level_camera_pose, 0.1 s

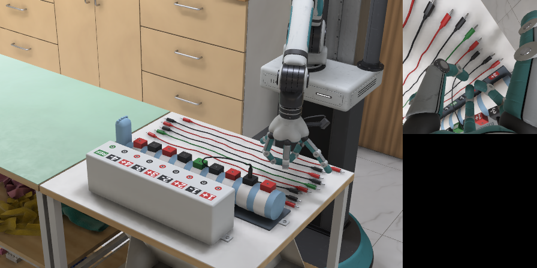R 241 922 1584, 0 100 0, -71 -1 -71, 18, tips 0 -17 132, 112 -37 129, 10 14 133, -10 13 133, -113 -37 129. Base. Camera 1006, 1 46 89, 100 -1 0
R560731646500600500429499429018t500500500i500500500m500500500r500500500l500500500 B500500500

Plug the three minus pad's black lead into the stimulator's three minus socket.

R560733646500600499430499429018
